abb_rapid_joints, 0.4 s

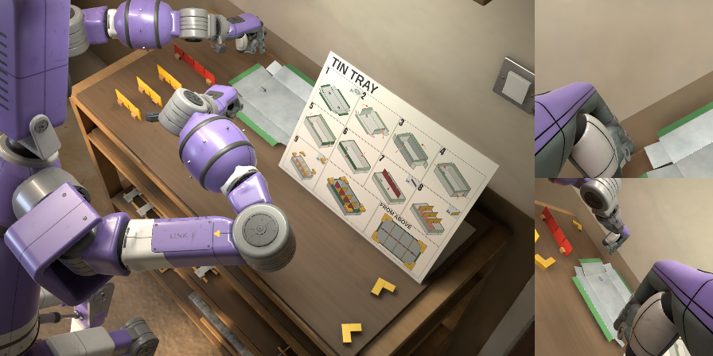R joints 134 51 -85 135 -122 75 -122, 485 -82 170, 26 -5 -96, 86 47 20, 0, tips 21 44 80, 18 48 125, 6 44 74, -10 40 66. L joints 116 32 -86 75 43 -44 61, 755 113 82, 34 -16 -93, -94 3 -34, 0, tips 21 -44 80, 18 -48 125, 6 -44 74, -10 -40 66. Torso joints 330. Base. Camera -50 -818 1184, 39 45 -80, 74 -67 -1
T_ROB_R: MoveAbsJ [133.9,51.1,-84.9,134.7,-121.5,75.1,-122.4], vmax, fine, tool0;
T_ROB_R: g_MoveTo 0.0;
T_ROB_R: Set_thumb [21.1,44.2,80.2];
T_ROB_R: Set_index [17.6,47.6,124.5];
T_ROB_R: Set_middle [5.9,43.5,74.2];
T_ROB_R: Set_ring [-10.2,40.0,65.9];
T_ROB_L: MoveAbsJ [116.4,32.0,-86.4,74.6,43.2,-43.9,61.0], vmax, fine, tool0;
T_ROB_L: g_MoveTo 0.0;
T_ROB_L: Set_thumb [21.0,-43.9,80.3];
T_ROB_L: Set_index [17.7,-47.7,124.5];
T_ROB_L: Set_middle [5.9,-43.8,74.2];
T_ROB_L: Set_ring [-10.2,-40.4,66.1];
Set_torso [330.2];
Set_base [0.0,0.0,0.0];

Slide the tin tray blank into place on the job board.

T_ROB_R: MoveAbsJ [124.4,57.9,-89.0,126.3,-130.6,55.6,-140.2], vmax, fine, tool0;
T_ROB_R: Set_thumb [21.9,44.0,80.7];
T_ROB_R: Set_index [17.5,48.0,124.8];
T_ROB_R: Set_middle [5.7,43.0,74.2];
T_ROB_L: MoveAbsJ [116.4,32.0,-86.4,74.5,43.2,-43.8,61.0], vmax, fine, tool0;
T_ROB_L: Set_thumb [20.9,-44.6,79.9];
T_ROB_L: Set_index [17.3,-47.7,124.4];
T_ROB_L: Set_middle [5.9,-43.5,74.6];
T_ROB_L: Set_ring [-10.2,-40.4,66.0];
Set_base [0.0,0.1,0.0];
